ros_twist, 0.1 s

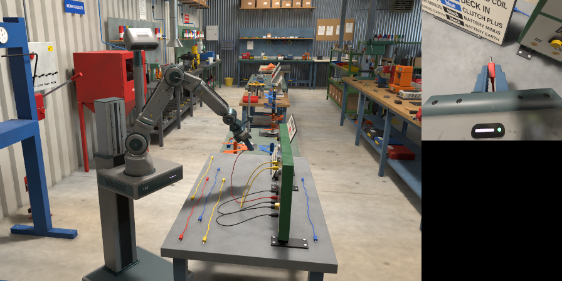R 461 439 193, 29 49 -82, 85 -53 -1, 12. Base. Camera 1415 -1191 773, -58 77 -28, 80 60 0

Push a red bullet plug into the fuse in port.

twist: {linear: {x: 0.164, y: -0.066, z: 0.067}, angular: {x: -0.03, y: -0.01, z: -1.00}}
gripper: {position: 0.000}
cmd_vel: {linear: {x: 0.000, y: 0.000}, angular: {z: 0.00}}
